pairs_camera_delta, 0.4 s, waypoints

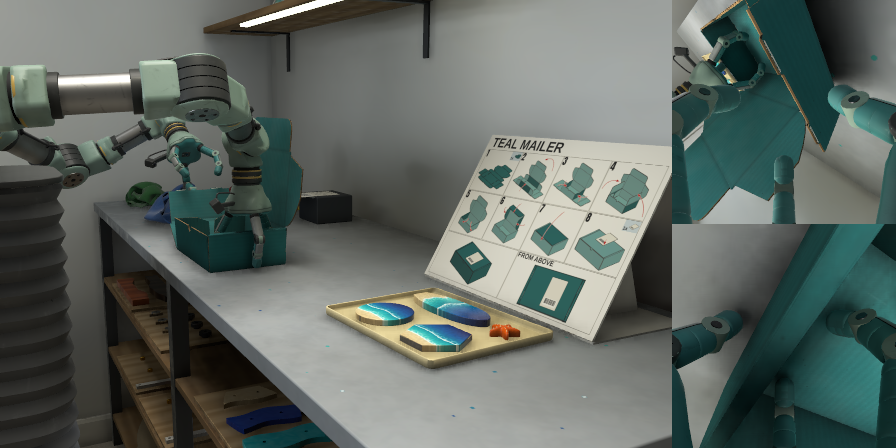R -176 67 1402, 1 99 16, -44 -14 89, 71, tips 0 -43 146, 38 22 147, -37 22 147. L -328 -108 1652, 45 71 -55, -33 70 63, 75, tips 0 46 147, 39 -23 146, -40 -23 147. Base. Camera 330, 0 -98 -18

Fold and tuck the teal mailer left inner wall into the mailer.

R: position x=+0 y=+10 z=+0 rotation rx=-0.8 ry=+0.1 rz=-0.7 grip=+1 thumb thumb_x=+0 thumb_y=+0 thumb_z=+0 index index_x=+0 index_y=+4 index_z=+2 middle middle_x=+2 middle_y=+1 middle_z=+0 | L: position x=-13 y=+44 z=+43 rotation rx=+4.9 ry=-6.0 rz=+2.5 grip=-1 thumb thumb_x=+0 thumb_y=+0 thumb_z=+0 index index_x=+0 index_y=+0 index_z=+0 middle middle_x=+0 middle_y=+0 middle_z=+0 | base forward=+0 left=+0 turn_left=+0.0
